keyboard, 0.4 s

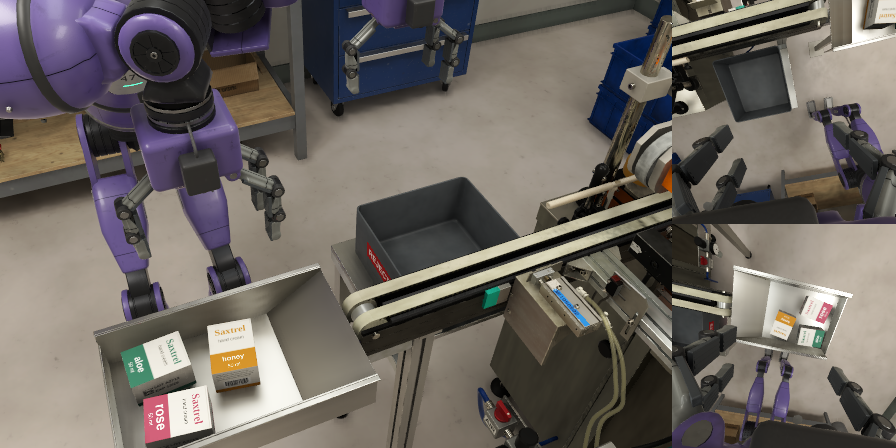R -145 489 483, 0 100 0, -92 0 -39, 128. L 92 478 801, 0 100 0, -92 0 -39, 128. Camera 777, 0 70 72, 100 0 0

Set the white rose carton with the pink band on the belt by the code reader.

R> a26 s6 L> a15 f9 s21 e1 x19
